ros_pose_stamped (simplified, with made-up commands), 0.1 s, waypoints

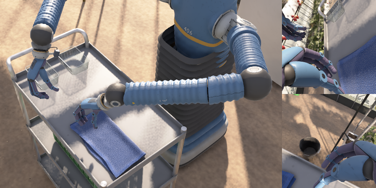R 901 -15 1012, -23 38 -90, 96 -4 -27, 34, tips 15 18 144, 23 66 142, 6 67 142, -10 67 137. L 834 160 929, 20 2 -98, -39 92 -7, 35, tips 14 -17 144, 23 -67 142, 6 -67 142, -11 -67 137. Camera 1299 976 2099, -46 -51 -73, -77 64 4
right_pose: {position: {x: 0.9009, y: -0.0151, z: 1.0116}, orientation: {x: -0.719, y: -0.656, z: -0.043, w: 0.225}}
right_gripper: {position: 0.0339}
right_thumb: {thumb_x: 0.0148, thumb_y: 0.0175, thumb_z: 0.1444}
right_index: {index_x: 0.0232, index_y: 0.0663, index_z: 0.1421}
right_middle: {middle_x: 0.0060, middle_y: 0.0666, middle_z: 0.1420}
right_ring: {ring_x: -0.0105, ring_y: 0.0671, ring_z: 0.1374}
left_pose: {position: {x: 0.8343, y: 0.1598, z: 0.9293}, orientation: {x: -0.203, y: 0.974, z: -0.013, w: 0.102}}
left_gripper: {position: 0.0351}
left_thumb: {thumb_x: 0.0144, thumb_y: -0.0166, thumb_z: 0.1444}
left_index: {index_x: 0.0233, index_y: -0.0667, index_z: 0.1418}
left_middle: {middle_x: 0.0062, middle_y: -0.0667, middle_z: 0.1421}
left_ring: {ring_x: -0.0107, ring_y: -0.0672, ring_z: 0.1373}

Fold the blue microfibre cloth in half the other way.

right_pose: {position: {x: 0.9023, y: -0.0321, z: 1.0195}, orientation: {x: -0.721, y: -0.656, z: -0.048, w: 0.220}}
right_thumb: {thumb_x: 0.0148, thumb_y: 0.0166, thumb_z: 0.1442}
right_index: {index_x: 0.0232, index_y: 0.0664, index_z: 0.1420}
right_middle: {middle_x: 0.0060, middle_y: 0.0659, middle_z: 0.1419}
right_ring: {ring_x: -0.0105, ring_y: 0.0666, ring_z: 0.1374}
left_pose: {position: {x: 0.8272, y: 0.1376, z: 0.9266}, orientation: {x: -0.134, y: 0.981, z: -0.011, w: 0.139}}
left_gripper: {position: 0.0348}
left_thumb: {thumb_x: 0.0145, thumb_y: -0.0163, thumb_z: 0.1444}
left_middle: {middle_x: 0.0062, middle_y: -0.0668, middle_z: 0.1422}
left_ring: {ring_x: -0.0104, ring_y: -0.0667, ring_z: 0.1373}
